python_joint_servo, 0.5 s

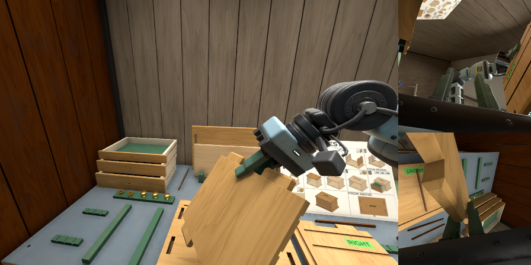R joints 134 52 -75 110 -69 67 64, 496 -123 315, 28 63 -72, -10 77 63, 12. L joints 85 25 -107 113 -95 -51 -116, 382 -99 103, 35 -81 47, 4 51 86, 38. Torso joints 386. Base. Head -4 17. Camera 215 -7 494, 95 -7 -29, -7 -100 0
right.servo_j([2.341, 0.901, -1.317, 1.928, -1.202, 1.176, 1.117])
right.gripper.move(0.012)
left.servo_j([1.489, 0.429, -1.866, 1.967, -1.657, -0.898, -2.033])
left.gripper.move(0.038)
torso.move(0.386)
base.move(0.000, 0.000, 0.000)
head.move(-0.071, 0.296)

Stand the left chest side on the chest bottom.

right.servo_j([2.447, 0.608, -1.451, 1.761, -1.452, 1.280, 1.308])
right.gripper.move(0.000)
